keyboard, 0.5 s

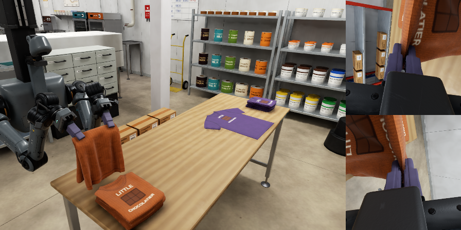R -359 465 818, 71 58 -39, 44 -81 -39, 7. L -265 465 926, 48 58 -66, -44 81 39, 8. Base. Camera 730, 1 40 92, 100 -2 0

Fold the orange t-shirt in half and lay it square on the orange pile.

R> d24 f10 s21 x2 L> d23 f10 s20 x1
